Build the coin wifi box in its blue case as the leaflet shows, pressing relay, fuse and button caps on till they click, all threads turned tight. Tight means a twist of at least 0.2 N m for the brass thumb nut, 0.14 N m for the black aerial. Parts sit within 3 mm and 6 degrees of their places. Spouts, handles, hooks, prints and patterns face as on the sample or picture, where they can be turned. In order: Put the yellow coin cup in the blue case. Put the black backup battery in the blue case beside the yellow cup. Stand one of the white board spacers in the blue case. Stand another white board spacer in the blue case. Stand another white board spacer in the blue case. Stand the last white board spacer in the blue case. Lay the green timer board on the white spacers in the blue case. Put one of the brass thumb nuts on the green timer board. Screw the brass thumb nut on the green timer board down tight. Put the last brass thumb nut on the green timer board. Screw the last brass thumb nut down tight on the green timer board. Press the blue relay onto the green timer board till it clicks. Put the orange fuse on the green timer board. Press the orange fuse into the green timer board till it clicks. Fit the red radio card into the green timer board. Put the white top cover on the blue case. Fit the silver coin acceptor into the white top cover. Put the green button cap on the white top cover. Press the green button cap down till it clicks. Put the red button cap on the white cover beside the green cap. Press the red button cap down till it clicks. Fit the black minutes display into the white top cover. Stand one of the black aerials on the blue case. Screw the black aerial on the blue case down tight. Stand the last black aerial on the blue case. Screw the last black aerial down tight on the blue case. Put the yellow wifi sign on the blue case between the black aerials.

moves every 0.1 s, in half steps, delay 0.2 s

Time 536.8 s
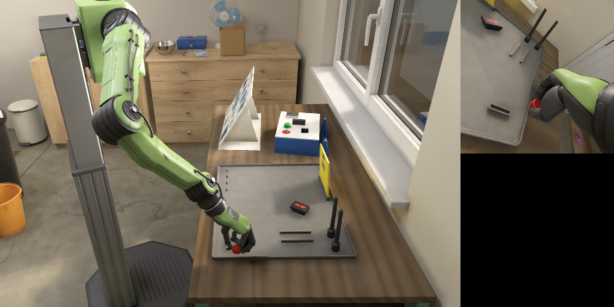C530 R505694450496599491598503482019t515530624i524562625m506566625r490543556e438589441

hold
Rt501517495i498490497
hold
hold
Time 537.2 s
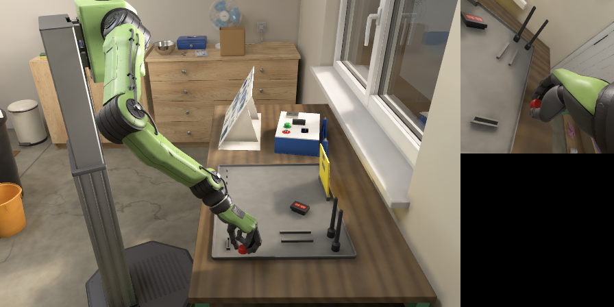C530 R508691447497599487597500476019t515530624i524562625m506566625r490543556e440588441

B500500505
B500500513
B500500524
R502500502 B500500534
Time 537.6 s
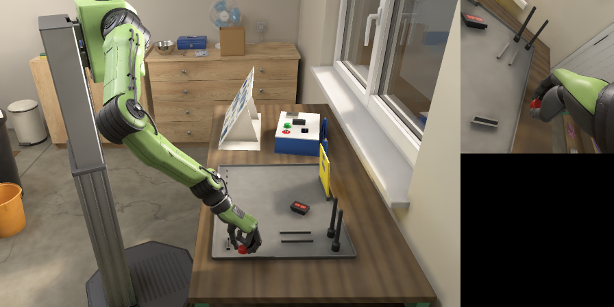C530 R508691447497599487597500476019t515529624i523562625m506566625r490543556e440588441

B500500544
B500500553
R499498502 B500500560
B500500566
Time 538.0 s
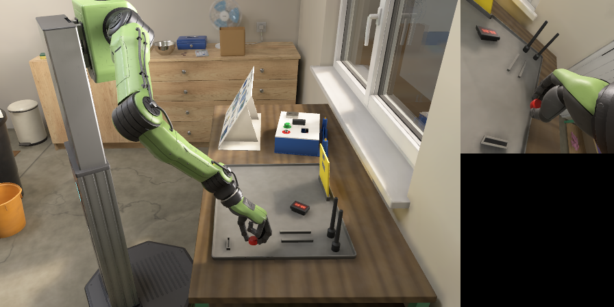C530 R518692458498599487599500485019t515529624i523562625m506566625r490543556e450588446

R499500502 B500500572
R501500503 B500500577
B500500581
B500500583
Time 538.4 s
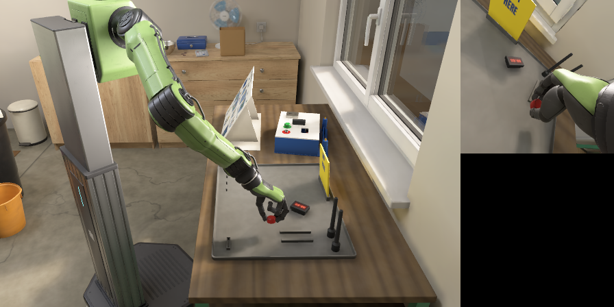C530 R533691483501599487600500504019t515529624i523562625m506566625r490543556e469588458

B500500584
B500500584
B500500583
B500500580
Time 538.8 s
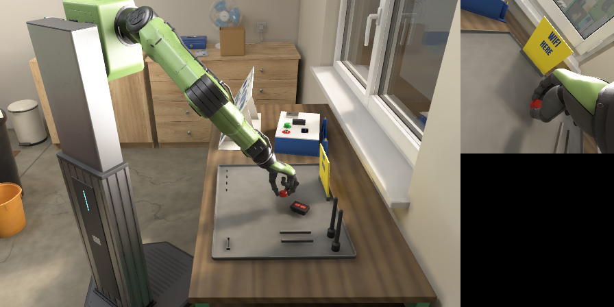C530 R545691518504599488596499528019t515529624i523562625m506566625r490543556e489589478

B500500576
B500500571
B500500565
B500500558
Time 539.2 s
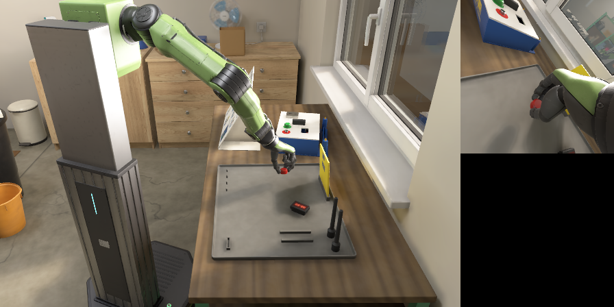C530 R549691554507599489587500549019t515529624i523562625m506566625r490543556e503589502

R499500498 B500500550
B500500541
B500500532
B500500522
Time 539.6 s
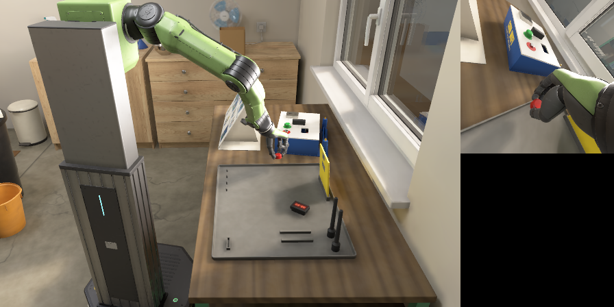C530 R546691581509599490577500564019t515529624i523562625m506566625r490543556e510588522

B500500511
R501500497
hold
hold
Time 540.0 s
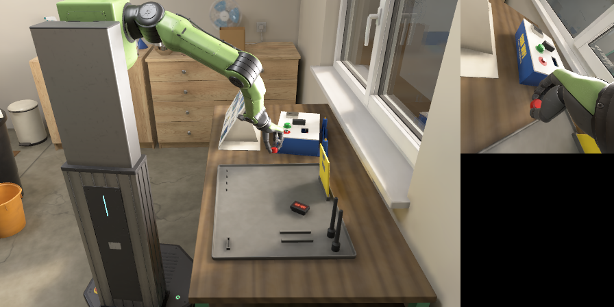C530 R543692591509599491572500569019t515529624i523562625m506566625r490543556e512588530

hold
hold
R513492506500506496500
R530484510502514493500
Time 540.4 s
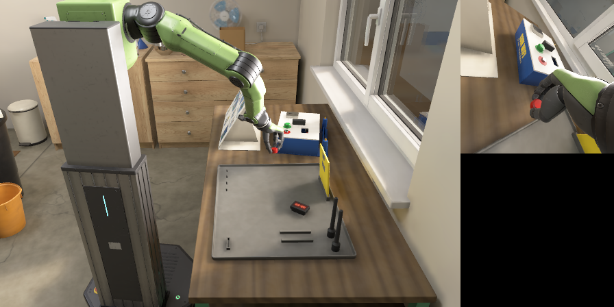C530 R544692590509599491572500569019t515529624i523562625m506566625r490543556e512588530

R542478514504520488500
R549474518505524485500
R556470519507528485500
R561466520509530484500
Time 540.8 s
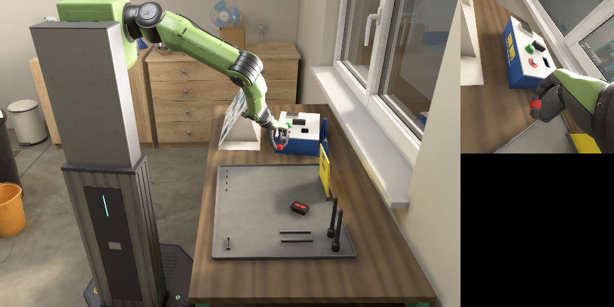C530 R550688593514599491579494561019t515529624i523562625m506566625r490543556e512588531

R562466517508532482500
R561466515509534484500
R560466511511534485500
R557464508511532485500
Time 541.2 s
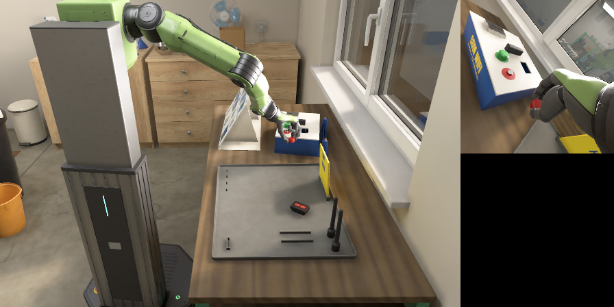C530 R563682596524597493589481541019t515529624i523562625m506566625r490543556e513590535

R553464505511532485500
R551466504512534487500
R546470502513534489500
R540472500513534489500t502517495m501491496
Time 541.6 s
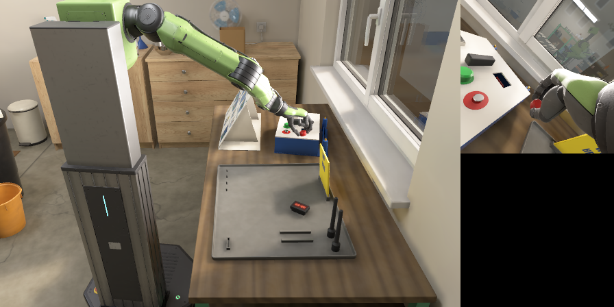C530 R575675598532595494594469517019t515529624i523562625m506566625r490543556e513594539

R537474497512534491500
R535476495512536491500
R529480493512536493500
R526484495513534495500
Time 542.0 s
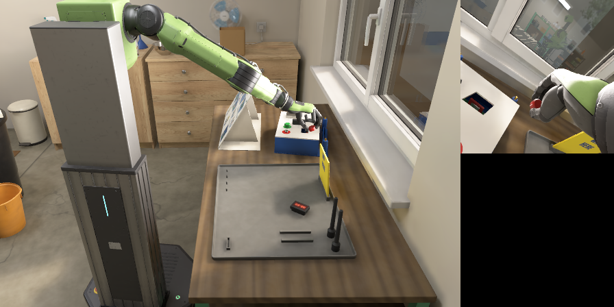C530 R584670598537593494592463490019t515529624i523561625m507566624r490543556e512598544

R519488495513534495500
R515492494512536498500m499493497
R509494496513536499500
R504498499513534501500
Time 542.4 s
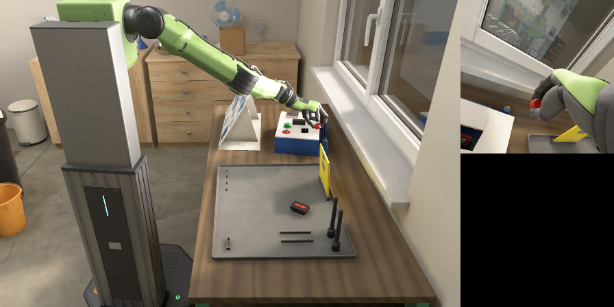C530 R589667596538592493585462463019t515529624i523561625m507566624r490543556e511603551

R498504501511534502500
R493506503512536504500
R485510510513536506500
R480512516512534508500
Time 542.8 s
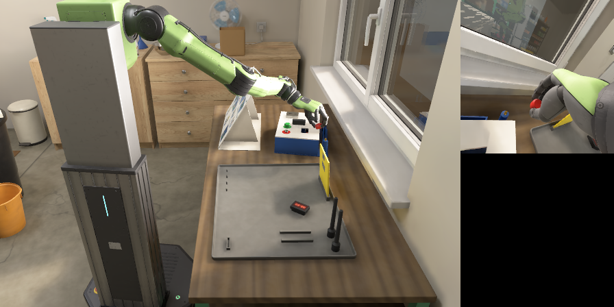C530 R590667596535593492573467440019t515529624i523561625m506566624r490543556e509606560

R474516521511534511500
R465518526511534513500
R458520535510532515500
R451520544511530517500
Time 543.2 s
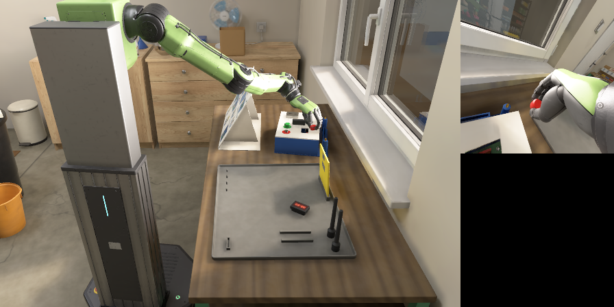C530 R585671600527596492557478420019t515529624i523561625m506566624r490543556e507608572

R443520554512528519500
R437520560510528522500
R440516557510522520500
R446514550506516517500
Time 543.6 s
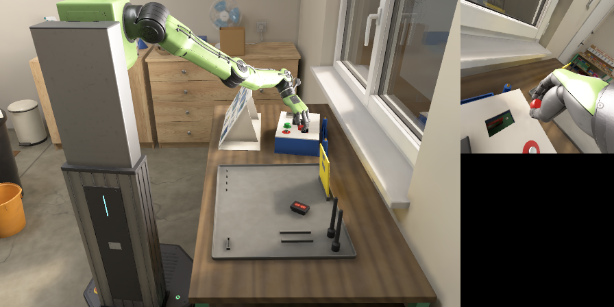C530 R573675610513599496540491409019t515529624i523561625m506566624r490543556e504608586

R458516537507510512500
R471516526505506509500
R485510512
R495502504501502502500
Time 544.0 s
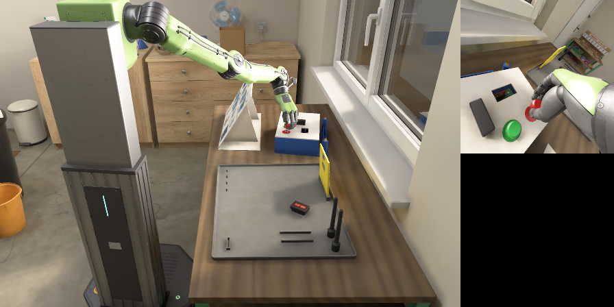C530 R563679620501600501530500405019t515529624i523561625m506566624r490543556e501604599

hold
hold
R500500500
hold
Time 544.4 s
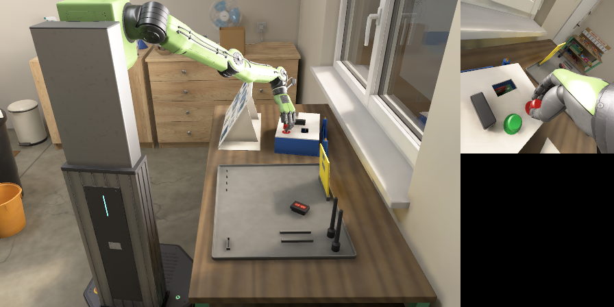C530 R562679621500600502529502404019t515529624i523561625m506566624r490543556e500603601

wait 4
R500506500500498500500
R502512499502494499500
R500514500502494499500
R500510500499494498500
R500510500499494498500
R499510498500494500500
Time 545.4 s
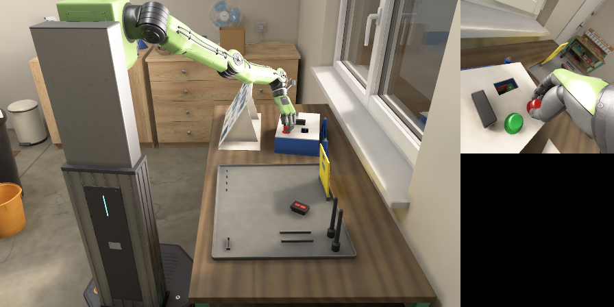C530 R562681621500600502532502405019t515529624i523561625m506566624r490543556e500604601

hold
R498502501500498500500
hold
hold
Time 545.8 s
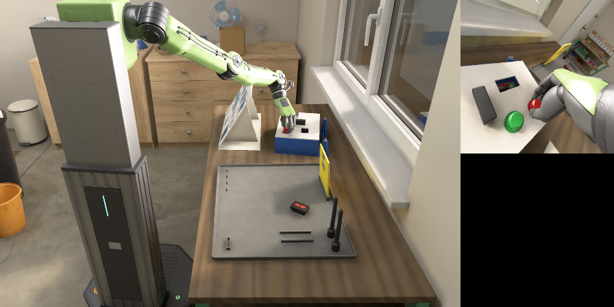C530 R562683621500600502535502406019t515529624i523561625m506566624r490543556e499605600

hold
R500500500
hold
hold
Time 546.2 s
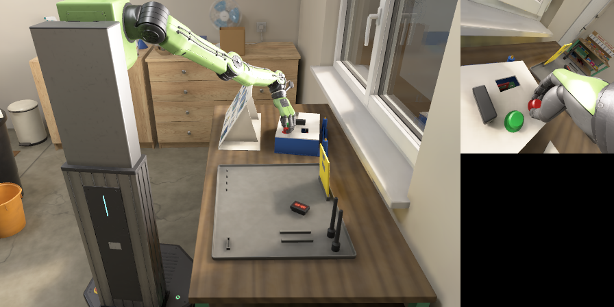C530 R562683621501600502536502407019t515529624i523561625m506566624r490543556e499606600

hold
R500502500501502497500
hold
R500504500500498500500
hold
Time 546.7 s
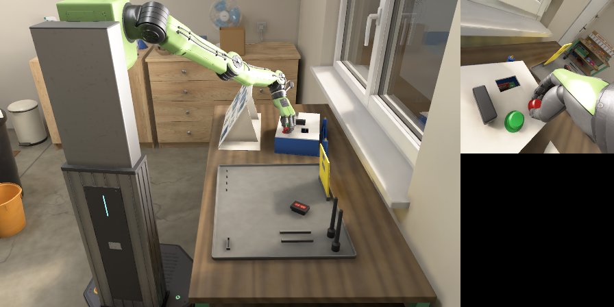C530 R562683621501600503535502406019t515529624i523561625m506566624r490543556e499606600

hold
hold
Rt501509498i499495498m500496499
Rt501500500i500500501m500499500
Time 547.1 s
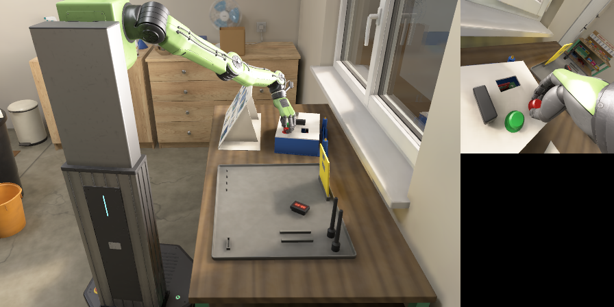C530 R562683621501600503536502407019t515529624i523561625m506566624r490543556e499606600

Rt500499500i500502500m500501500
Rt500498500i500503500m500503500
Rt500497500i500504500m500504500
Rt500492500i500510500m500509500r500499502
Ri500511500m500511501r500499505
Rt500495500i500511500m500507501r500497506
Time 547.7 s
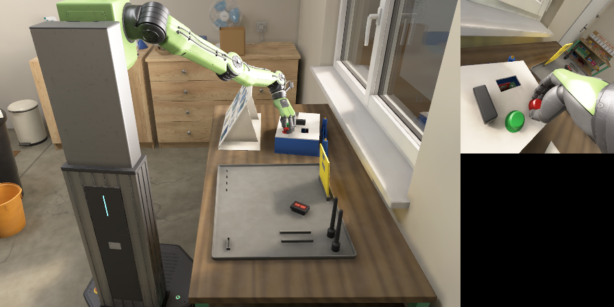C530 R562684621501600503536502407025t515526624i523564625m506568624r490543556e499606600

Ri500508500m500500501r500498506
Rm500498501r500499505
Ri501500500m500497501
Ri500497501r500501502
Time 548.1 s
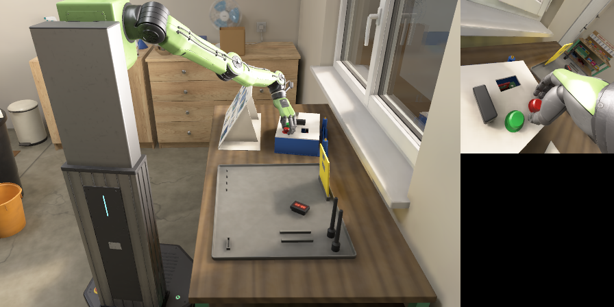C530 R562684621501600503536502407042t515519624i523576625m506577625r490540562e499606600

hold
Ri500498500r500500501
hold
R498500501500502500500
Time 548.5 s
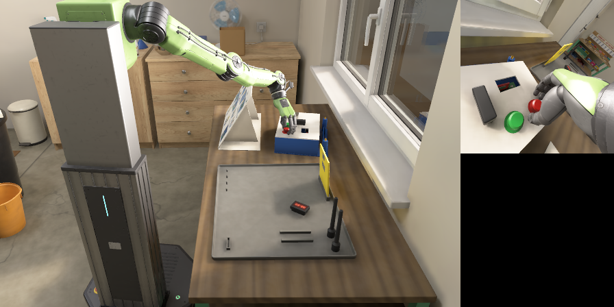C530 R562683621501600503536502407041t515519624i523575626m506574625r490540566e499606599

R496490500498508501500
R495478498496512501500
R497474499496512501500
R497478499497508499500t500504500i500496500m500495500
hold
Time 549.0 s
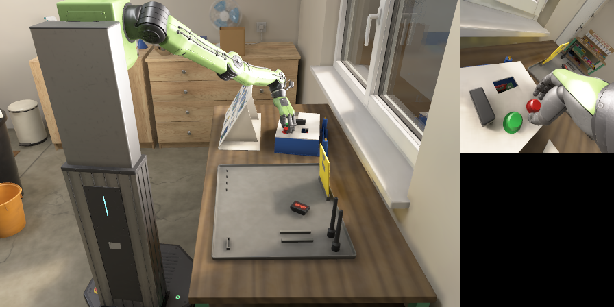C530 R561681620501600501532501405040t515519624i524575625m506574626r490540566e499605600

R500496500t500504500i500495500m500494500
Rt500504500i500496500m500494500
R500498500t500504500i500496500m500494500
Rt500504500i500496500m500494500
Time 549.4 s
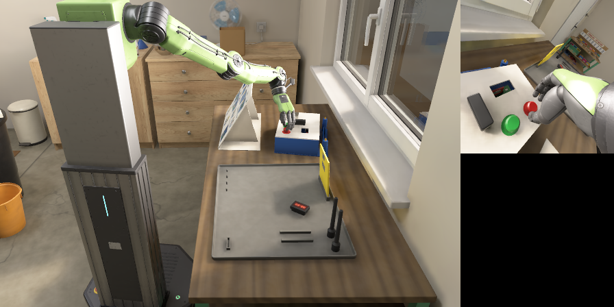C530 R561679620501600500528499404032t515522624i524571625m506569626r490540566e500605600

Rt500504500i500496500m500494500
Rt500504500i500496500m500494500
Rt500504500i500496500m500494500
Rt500505500i500495500m500494500
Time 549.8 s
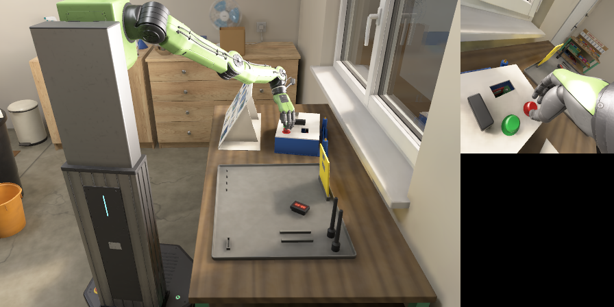C530 R561679620501600500528499404021t515527624i524566625m506561626r490540566e500605600

Rt500505500i500495500m500494499
Rt500505500i500495500m500495499
Rt500505500i500495500m500497500
Rt500505500i500495500
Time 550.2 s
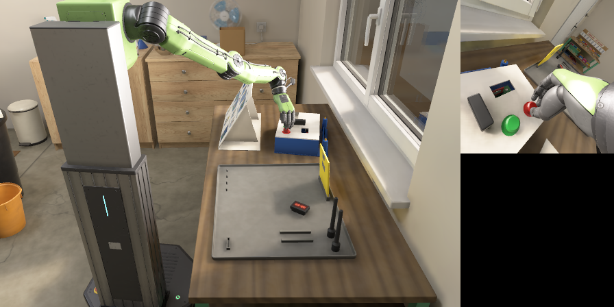C530 R561679620501600500528499404009t515532624i524560625m506554626r490540566e500605600

Rt500505500i500495500
R500504500t500505500i500495500
R500510500502498499500t500505500
R500512500502496499500t500504499i499497499m500498499
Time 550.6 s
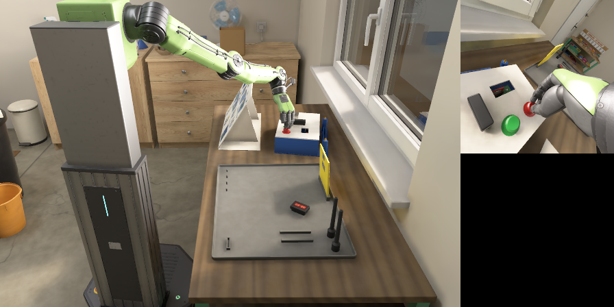C530 R561679620501600500528499404000t515538624i524554626m506551626r490540566e500605600

R499514498t501511496i498495498m499495497r500500498
R499514498t502516494i498493497m499493496r500500497
R499514498499498503500t502517493i498492497m499492496
Rr500500497
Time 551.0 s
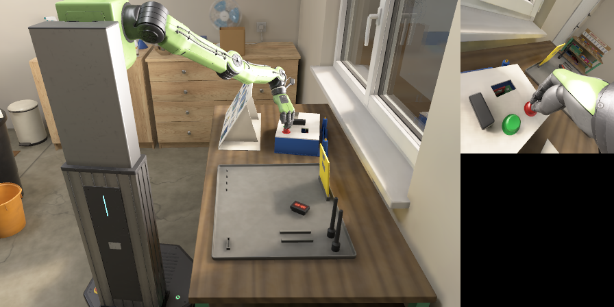C530 R561679620502600501530500405000t515541624i523550625m506550625r490540566e500605600

Rm500494497r500500497
hold
R497518499500498500500r500500497
R500522500500496500500
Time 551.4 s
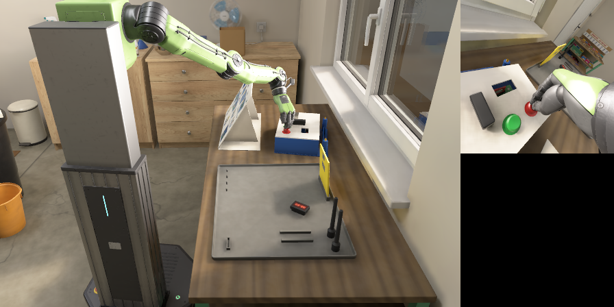C530 R561679620501600501531501405000t515543624i523549625m505548624r490540562e500604600

R500526500502494499500r500501497
R503532501503492501500
R504536500501492502500r500501498
R504540500501492502500r500501499
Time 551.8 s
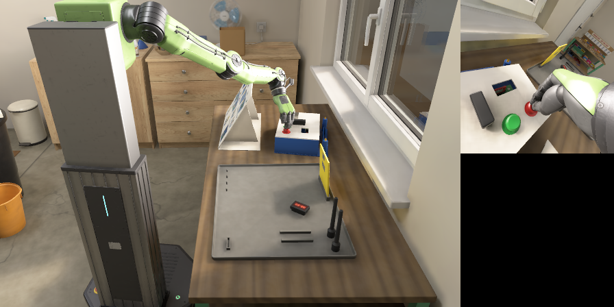C530 R561680620502600502532501405000t515543624i523549625m506548624r490540558e500605600

R503542501
Rr500501499
hold
hold
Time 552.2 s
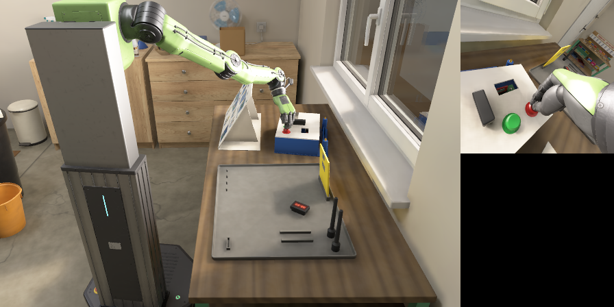C530 R562680620503600504536502407000t514543623i523548625m506548624r490542557e500605599

R503544501499496503500
hold
R503546501501496502500
R503548501
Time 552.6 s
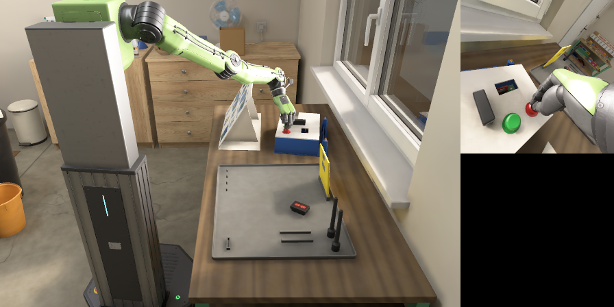C530 R562680620502600504537503407000t514543623i523548625m506548624r490542556e500605599

R514514508499500503500
hold
R512516504r500501500
hold
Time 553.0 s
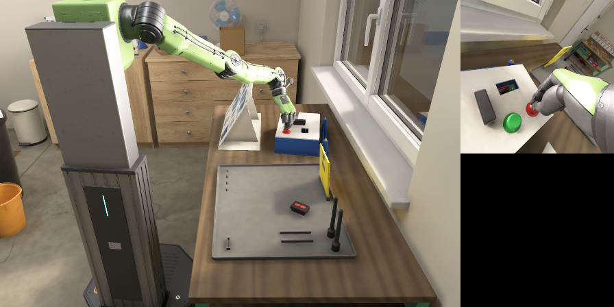C530 R563680621502600504537503407000t515543623i523549625m506548624r490542556e500605600

hold
hold
R497502499
R497494499496502500500
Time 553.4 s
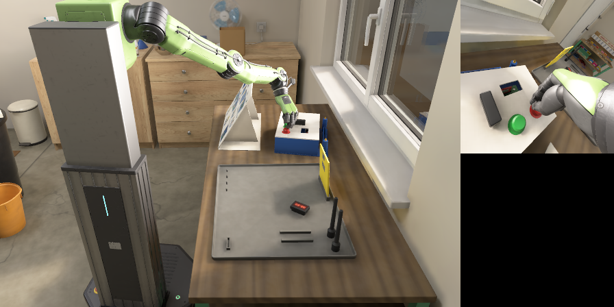C530 R564680622501600504537503407000t516543623i524549625m506547623r490543556e500604600

R497494497
hold
R497498499i498493497
hold
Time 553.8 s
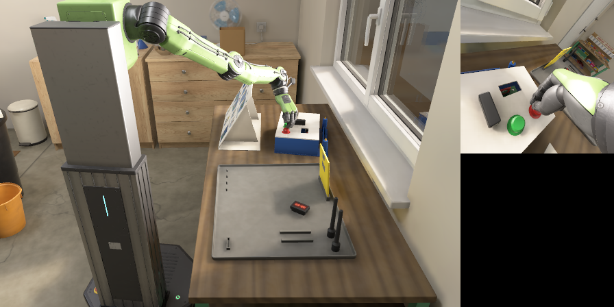C530 R564679621501600502536501407000t515544623i524550625m506548624r490543556e500605599

hold
R500500500
hold
Rt501511496i498495498m500496498r499500499
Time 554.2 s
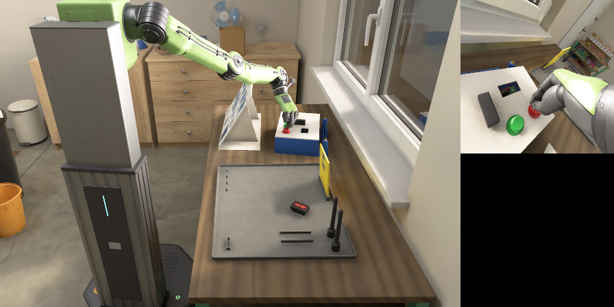C530 R564679621502600502536501407000t515544623i524550625m506548624r490543556e500605599

Rt500501499i500499499m500501500r499501498
Rt500500499i500500499m499501501r500500501
Ri500499500r500499503
R497500499t501501499i500499500r500498504
R487504494498510501500r500498503
R477508490496518501500r500499502
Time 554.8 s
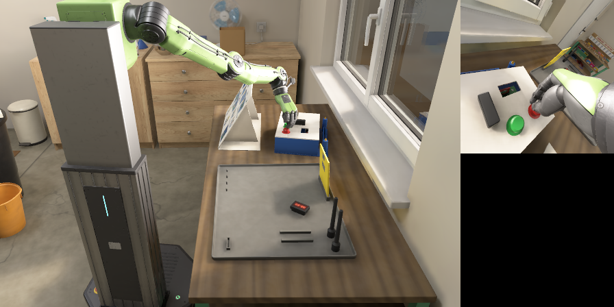C530 R564679621502600502536501407000t516542623i524551625m505549625r490543556e500605599

R480512493i499499500
R490514495t500502500r500500501
R494518496500496500500t500508498i498496498m500498499
R495522498t501514495i497493496m500495497r500500499
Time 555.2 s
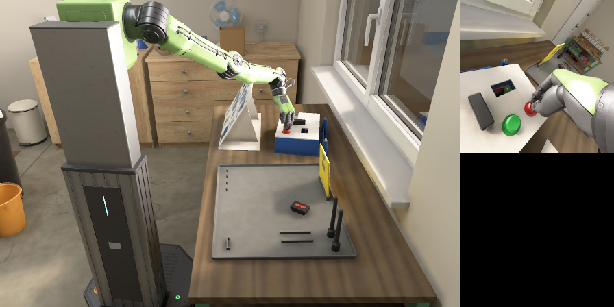C530 R561680620501600500529500404000t516542623i525551626m505548624r490541559e500605600

Rt501515494i497492496r500501498
Ri497490496m500495497r500501497
Rt501513495
R494520496499498503500r500501498
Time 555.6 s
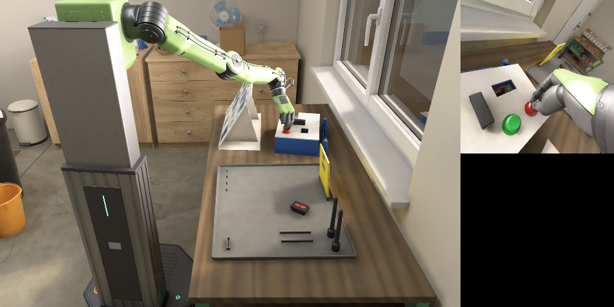C530 R561680620503600501530501405000t516545622i524552625m505547623r490542559e499605600

hold
R494522496
R494526496499498503500
R494532496499496503500
